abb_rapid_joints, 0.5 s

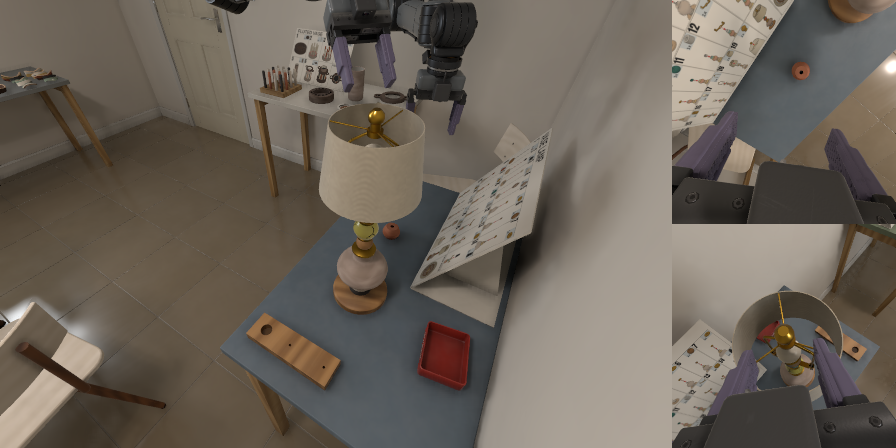R joints 33 -6 -53 79 5 -66 31, 593 151 1270, 66 26 -71, 36 -93 0, 60. L joints -4 0 9 103 1 -99 -11, 402 309 1106, 0 0 -100, 0 -100 0, 94. Torso joints 786. Base. Camera 1105 139 1428, -73 -6 -68, -8 100 0
T_ROB_R: MoveAbsJ [33.2,-5.9,-53.4,79.2,5.4,-66.0,31.3], vmax, fine, tool0;
T_ROB_R: g_MoveTo 60.0;
T_ROB_L: MoveAbsJ [-4.2,-0.5,9.3,103.3,1.4,-99.2,-10.7], vmax, fine, tool0;
T_ROB_L: g_MoveTo 94.0;
Set_torso [786.0];
Set_base [0.0,0.0,0.0];

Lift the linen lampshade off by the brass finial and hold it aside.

T_ROB_R: MoveAbsJ [36.2,-10.4,-51.7,64.6,4.3,-56.7,31.4], vmax, fine, tool0;
Set_base [0.0,0.2,0.0];
